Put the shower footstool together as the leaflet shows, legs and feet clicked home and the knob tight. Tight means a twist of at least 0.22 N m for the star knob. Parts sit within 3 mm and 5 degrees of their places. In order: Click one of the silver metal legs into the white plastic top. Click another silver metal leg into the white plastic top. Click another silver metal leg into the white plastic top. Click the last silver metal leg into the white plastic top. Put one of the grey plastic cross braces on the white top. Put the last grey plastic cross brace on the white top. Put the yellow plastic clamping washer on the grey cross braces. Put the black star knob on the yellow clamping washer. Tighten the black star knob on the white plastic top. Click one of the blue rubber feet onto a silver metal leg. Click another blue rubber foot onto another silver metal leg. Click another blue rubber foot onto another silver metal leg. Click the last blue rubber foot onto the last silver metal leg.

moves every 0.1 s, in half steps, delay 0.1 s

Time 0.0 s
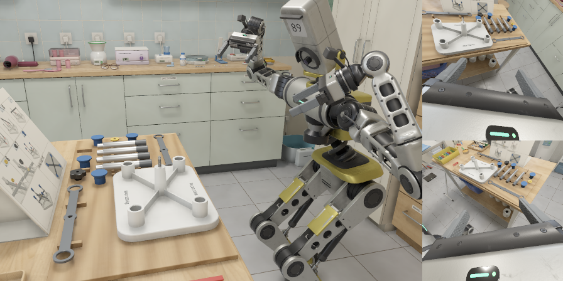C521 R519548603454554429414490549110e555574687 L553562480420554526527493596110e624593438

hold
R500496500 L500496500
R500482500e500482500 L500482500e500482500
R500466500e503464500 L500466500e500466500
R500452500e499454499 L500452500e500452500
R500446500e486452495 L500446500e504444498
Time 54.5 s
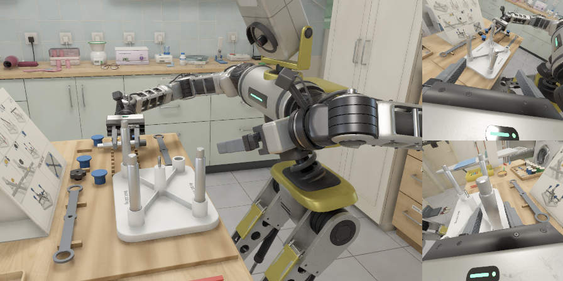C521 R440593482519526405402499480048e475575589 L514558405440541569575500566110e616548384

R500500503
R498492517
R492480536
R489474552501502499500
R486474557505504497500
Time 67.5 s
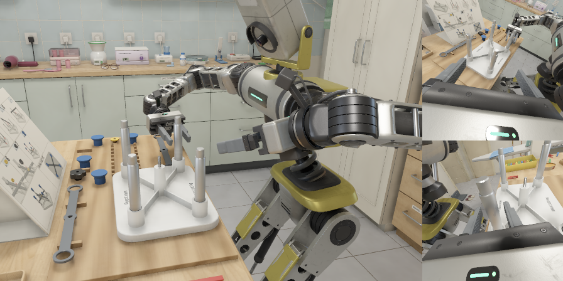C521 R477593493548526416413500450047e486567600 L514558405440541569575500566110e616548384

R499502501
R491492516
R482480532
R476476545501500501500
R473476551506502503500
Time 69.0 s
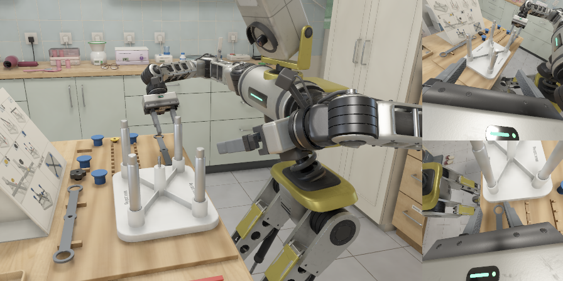C521 R466596519529573438408504461047e497558607 L514559405440541569575500566110e616548384

R489522539536508514500
R489522539535506515500
R489520539536506516500
R488518540536508514500
R488520537535508512500
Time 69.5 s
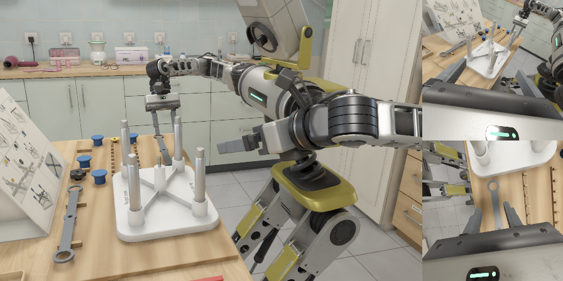C521 R463601530514592464405502469047e498557608 L514559405440541569575500566110e616548384

R491522535532506512500
R492524527526504510500
R495522520517504508500
R498520511510502504500
R500514506
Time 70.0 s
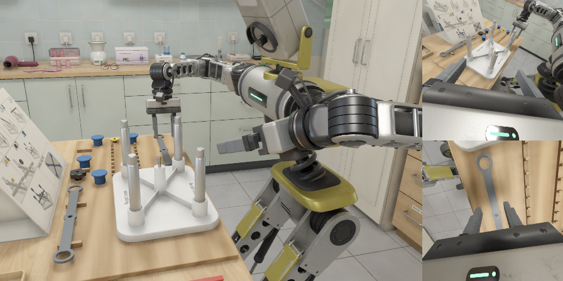C521 R460607537504599485403500474047e496558607 L514559405440541569575500566110e616548384

R499508501
hold
hold
hold
R501516499
R501532499
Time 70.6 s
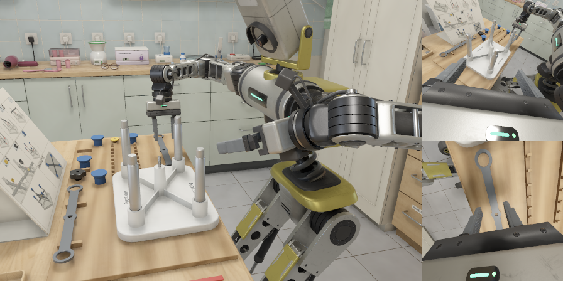C521 R460609537504599486403500474047e496558607 L514559405440541569575500566110e616548384

R500544500
R500548500
R501546501
R500538500
R500526500501500501500
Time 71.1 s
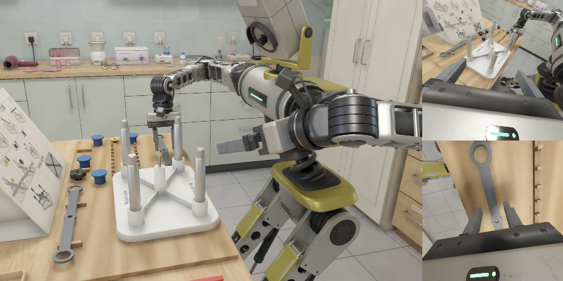C521 R460619537504599486403500474047e496560606 L514559405440541569575500566110e616548384

R500516500
R501508499
hold
hold
R500504500499500499460
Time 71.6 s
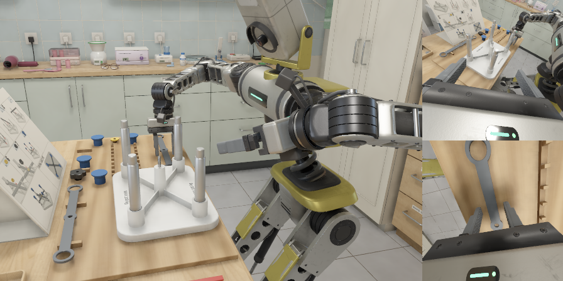C521 R460623537503599487403500474047e495561606 L514559405440541569575500566110e616548384

R500504500499500499460
R500504500500500500470
hold
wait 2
R500492500
R501478499
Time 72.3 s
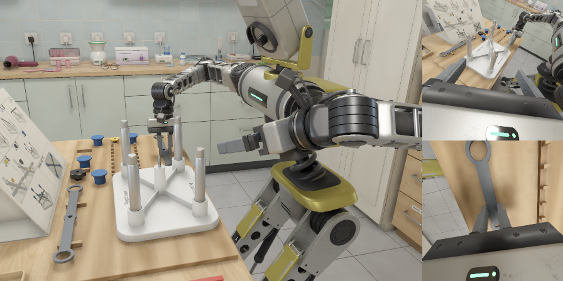C521 R460623537503599487403500474021e495560606 L514559405440541569575500566110e616548384

R498458493
R496446483500502500500
R492438466500504500500
R487436448500506500500
R483438429500506500500
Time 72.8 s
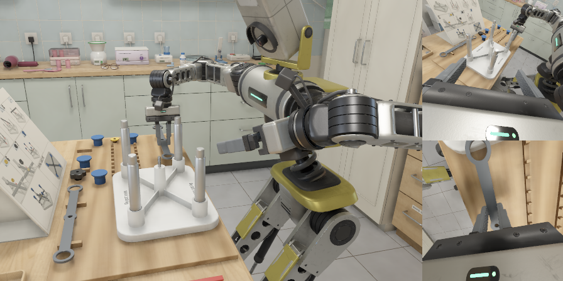C521 R459610532503599486403500476021e492560605 L514558405440541569575500566110e616548384

R481440416501508499500
R479442409500508500500
R479442409500510500500e419490419
R479442409500510500500
R482442409500510500500
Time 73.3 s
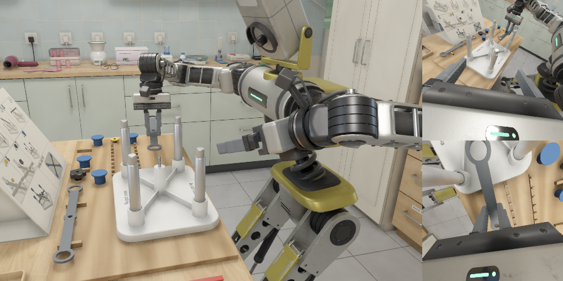C521 R454594510503599487401500484021e470562587 L514559405440541569575500566110e616548384

R492442410499512501500
R505442413499514501500e462448420
R521442420499518501500e472440426
R533442422500522500500e481434429
R538448419500524500500e487434424
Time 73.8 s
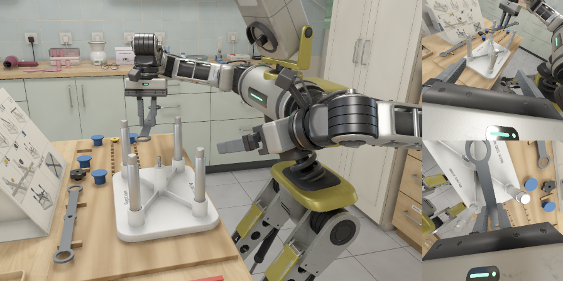C521 R456579487500599486400500498021e457551564 L514558405440541569575500566110e616548384

R534454415500524500500e491444420
R526464408500522500500e495458410
R516474404499520501500
R509488406499516501500
R504496415497514500500
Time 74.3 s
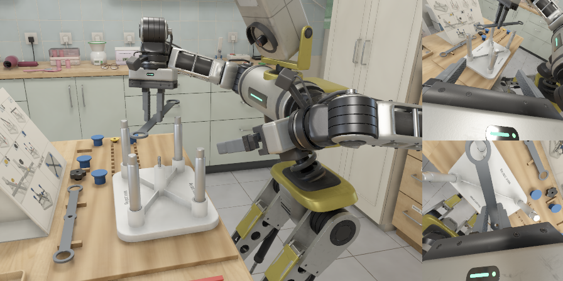C521 R463569463497599487402500518021e456537540 L514559404440541569575500566110e616548384

R502506435499512499500
R499514456499508501500
R500516479
R501512493
R500508500
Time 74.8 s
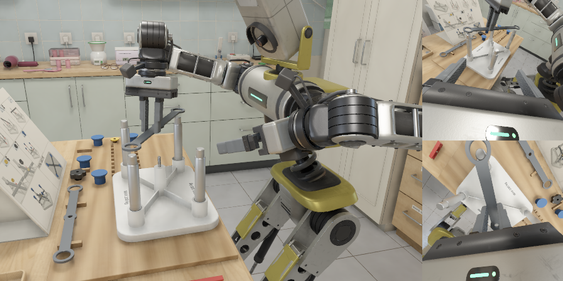C521 R463571450496599487403499525021e457536526 L514559405440541569575500566110e616548384

hold
hold
R500500500501500499500
hold
hold
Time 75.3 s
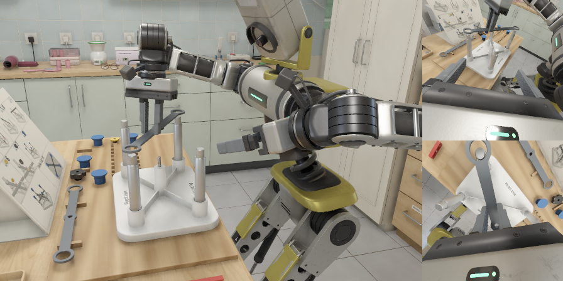C521 R463572450496599487403500525021e457537526 L514559405440541569575500566110e616548384

R500506500
R500512500
R499520501
R499524501
R500528500499500501500
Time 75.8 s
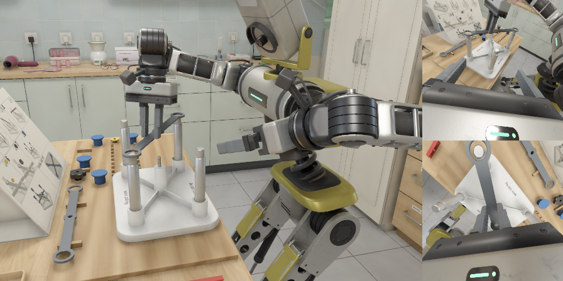C521 R463575450496599487403500525021e457538526 L514559405440541569575500566110e616548384

R501532499
R500538500
R500540500
R500542500
R500542500
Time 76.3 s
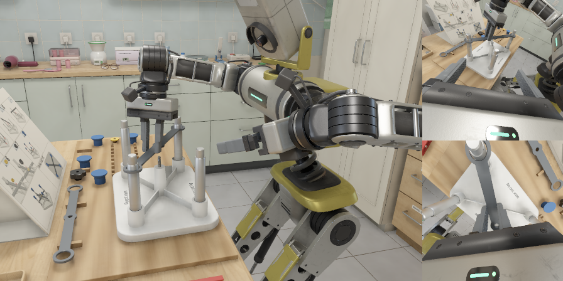C521 R463585450496599486403499525021e455543528 L514559405440541569575500566110e616548384

R500542500
R501540501
R500538500
R500534500
R500522500
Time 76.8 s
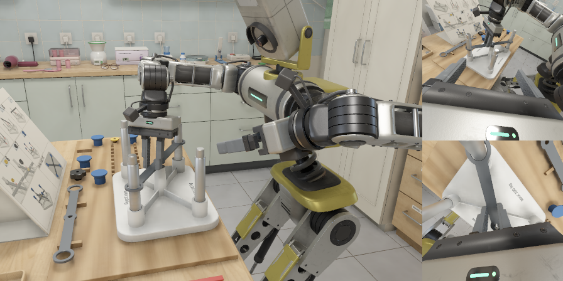C521 R463596450496599486403499525021e454548528 L514559405440541569575500566110e616548384

R500512500
R500504500
R500502500
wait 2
R500502500500500500513
hold
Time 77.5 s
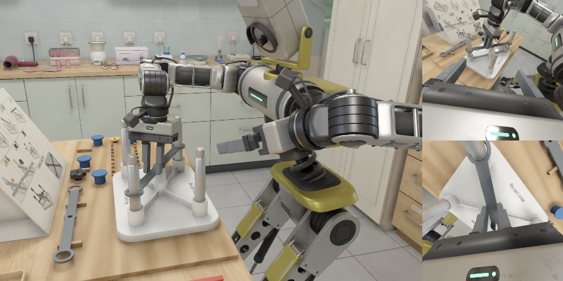C521 R463598450496599486403499525021e454550528 L514559405440541569575500566110e616548384

hold
hold
R500490500 L488500505499502499460
R499474501 L467498513496504499460
R493456510500502500522 L445496523493506496460
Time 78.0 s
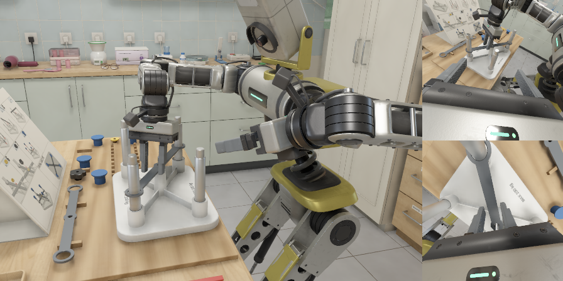C521 R463597450496599486403499525034e454550528 L512558405441542569576500565092e615548383

R489444525500504500500 L427496531490510493469
R482436541500508500500 L414496536487510494500
R473434557500512500500 L407496538487510494500
R467432570500516500500 L406494539487512494500
R463434577500516500500 L403496539487512494500
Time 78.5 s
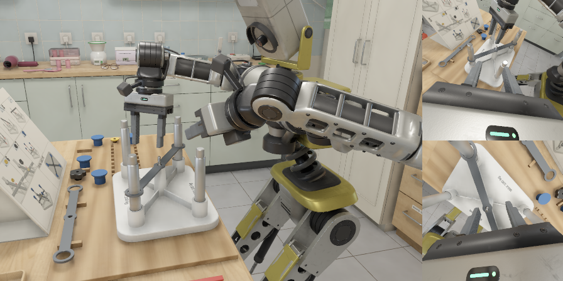C521 R459581460495599487405499532056e454543536 L491557414450552569582502557046e590550365

R463434580500516500500 L403498539487510494500e330548477
R463434580500516500500 L403498539487510494500
R463444583500518500500 L406498539486510495500
R462460584500518500500e522480568 L406500539486512495500
R459482587500518500500e528482576 L404502538485512492500
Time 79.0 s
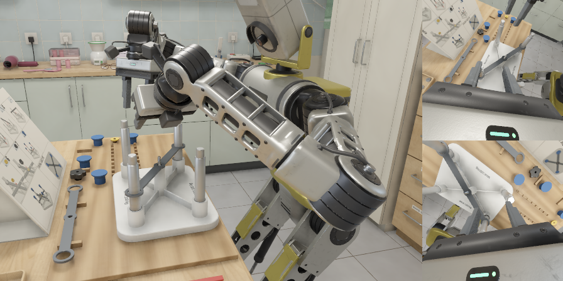C521 R448565481492599487412499547056e457537554 L465557424461563567588503548046e546561360

R460506590500518500500e527502578 L407506538485512492500
R457526593500520500500e525522577 L411516536486510495500
R457538593500520500500 L417532533487508496500
R456542594500520500500 L425550527488508495500
R457544596500520500500 L433568523490508496500
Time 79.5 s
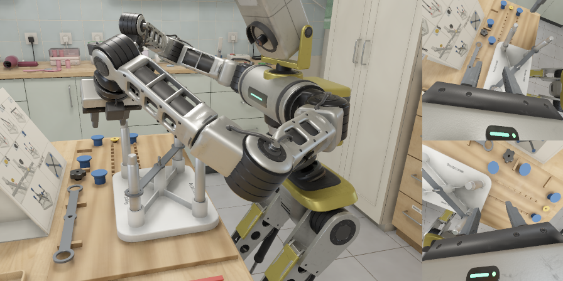C521 R437569506490599487421500561056e464539574 L442561434472573563592502538046e516557373

R457542596500520500500 L439580520491508498500
R457542593501518501500 L442586520491508498500
R457544593501518501500 L442588520493506496500
R456544594500520500500 L442588523493506496500
R458544594499520501500 L443586522491506498500
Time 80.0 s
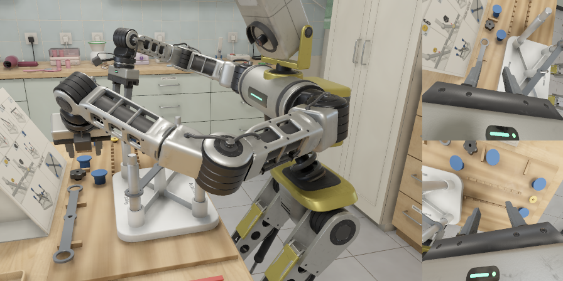C521 R425581531488599490433500574056e473548590 L425583440480578559595501531046e503562385

R457544593499520501500 L447586520491506498500
R458546592500520500500 L454578515491506498500
R458546592500518500500 L464566513494504497500
R461542586500518503500 L476548508
R466538577500516503500 L487532502
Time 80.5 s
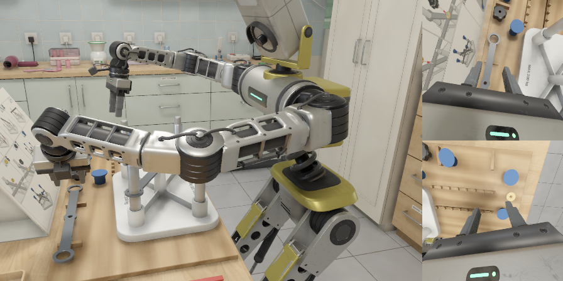C521 R414593556486599491447500585056e481553597 L413603444485582555597500526046e493565402

R474528560500512500500 L496516499499500501500
R482520538500508500500
R490510520 L500500500
R498504509501502501500
hold
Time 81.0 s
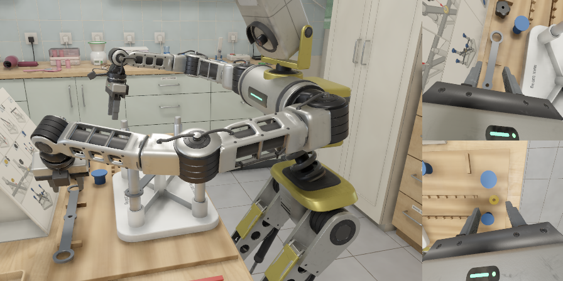C521 R408599567485598492455500589056e483555599 L413606444485582554597500526046e492566404

hold
hold
L500514500
L500532500
L501546501
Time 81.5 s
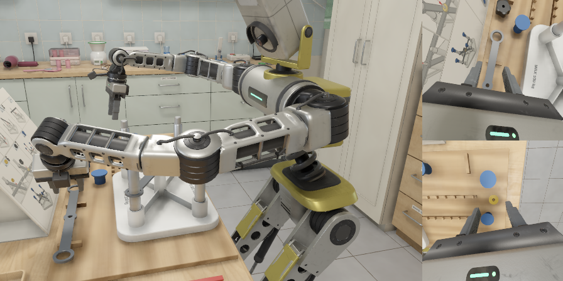C521 R409599567484598492455500589056e483555599 L413608444485582554597501526046e492567404

L501548501
L501544501
L500538500
L500528500
L500518500
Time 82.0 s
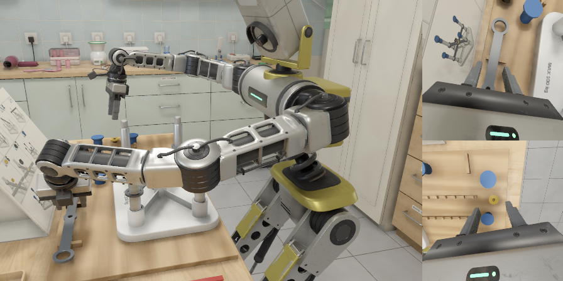C521 R409599567484598492455500589056e483555599 L413619445485582555597500526046e493572406

L500508500
hold
hold
L500500500500500500460
L500500500500500500460
L500500500500500500460
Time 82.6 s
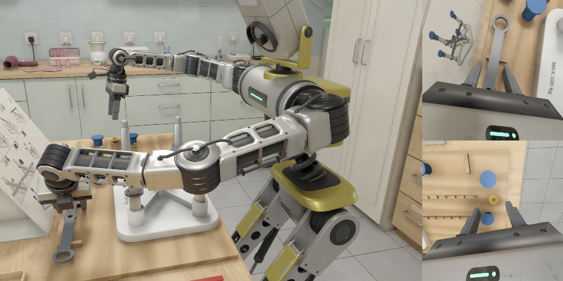C521 R409599567484598492455500589056e483555599 L413621445485582555597500526046e493573406

L500500500500500500479
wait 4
L500488500
L500474500
L503454500
L507440504500498500500
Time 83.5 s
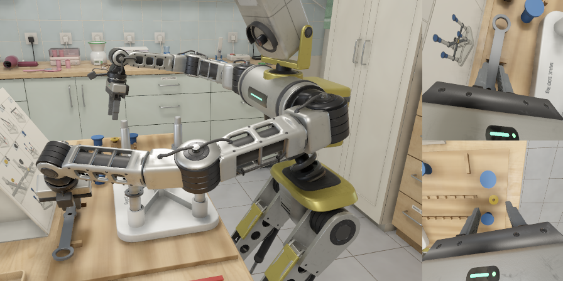C521 R409599567484598492455500589056e483555599 L413618445485582555597501526021e493572406

L515422508500494500500
L523412513501492499500
L532404518501490499500
L538404521500488500500
L542404522500486500500
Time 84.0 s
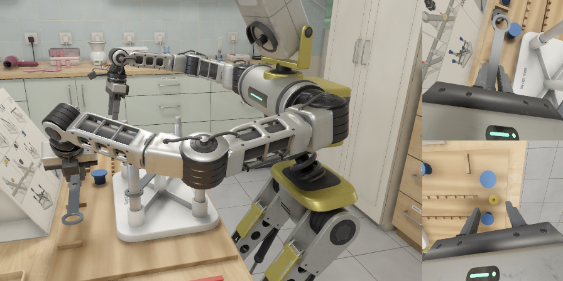C521 R409599567484598492455500589056e483555599 L417598447482582554595500532021e495565397

L547406523500484500500
L551410527501482499500
L558416531501480499500
L566424535500476500500
L570436536500474500500
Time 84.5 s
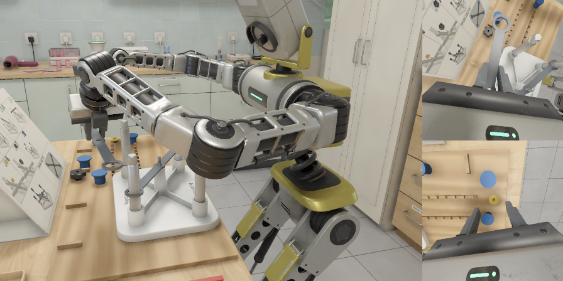C521 R409599567484598492455500589056e483555599 L430573454473582550588500547021e500555389

L573456538501474499500
L574476540501474499500
L571502537500474500500
L565524532499476499500
L548534524500482497500
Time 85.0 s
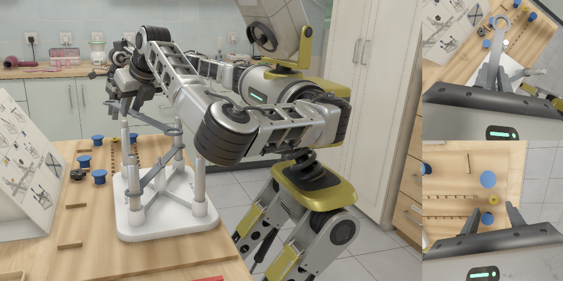C521 R409599567484598492455500589056e483555599 L450564464461582542574501567021e504548384

L532534515501488499500
L517528508
L506518503
hold
hold
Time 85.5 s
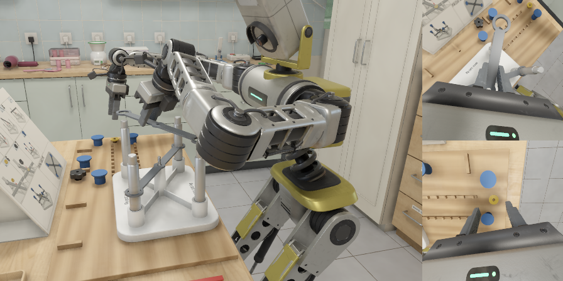C521 R409599567484598492455500589056e483555599 L457571468458582538568501574021e505550383

L500500500
hold
L500502500
L500508500
L500514503
L500518503
L501522501
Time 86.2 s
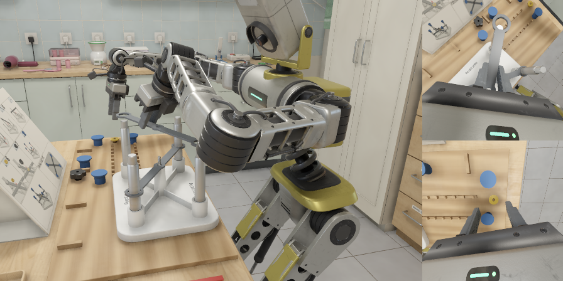C521 R409599567484598492455500589056e483555599 L457573468458582538568501574021e505551383

L500528500499498499500
L499534499
L500538500500500500500
L500540500
L500542500
